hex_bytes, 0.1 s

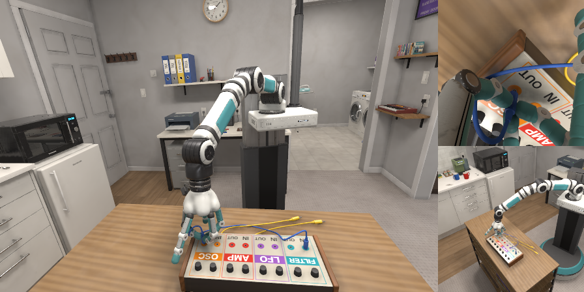R -75 437 465, -2 98 -21, 96 -4 -29, 7, tips 0 -11 132, 99 -32 140, 7 10 132, -7 9 132, -99 -32 140. Base. Camera 505, -2 33 95, 100 7 0

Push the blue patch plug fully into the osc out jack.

80580B81A800800800FFF8008008007F38057FC80080080080080080081C803802800800800
